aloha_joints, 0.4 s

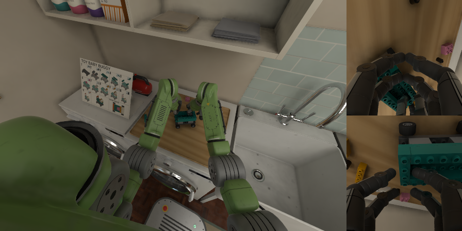R joints -31 31 32 51 146 111 54, 629 157 93, 32 22 -92, -53 85 2, 23, tips 18 -20 147, 18 20 147, -18 17 147, -18 -17 147. L joints 6 -18 84 51 144 114 -42, 588 263 104, 41 1 -91, 91 3 41, 0, tips 18 8 146, 18 -5 146, -18 -8 146, -18 5 146. Torso joints 688. Base. Camera 103 57 681, 57 26 -77, 43 -90 1
[0.109, -0.307, 1.468, 0.885, 2.506, 1.988, -0.732, 0.00, 0.018, 0.008, 0.146, 0.018, -0.005, 0.146, -0.018, -0.008, 0.146, -0.018, 0.005, 0.146, -0.543, 0.535, 0.560, 0.896, 2.551, 1.930, 0.943, 0.19, 0.018, -0.020, 0.147, 0.018, 0.020, 0.147, -0.018, 0.017, 0.147, -0.018, -0.017, 0.147, 0.688, 0.000, 0.000, 0.000]

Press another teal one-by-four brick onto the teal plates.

[0.169, -0.287, 1.458, 0.966, 2.404, 2.139, -0.515, 0.17, 0.018, 0.021, 0.147, 0.018, -0.021, 0.147, -0.018, -0.022, 0.147, -0.018, 0.022, 0.147, -0.461, 0.440, 0.690, 0.966, 2.499, 2.089, 0.790, 0.06, 0.018, -0.010, 0.147, 0.018, 0.012, 0.147, -0.018, 0.008, 0.147, -0.018, -0.008, 0.147, 0.687, 0.000, 0.000, 0.000]
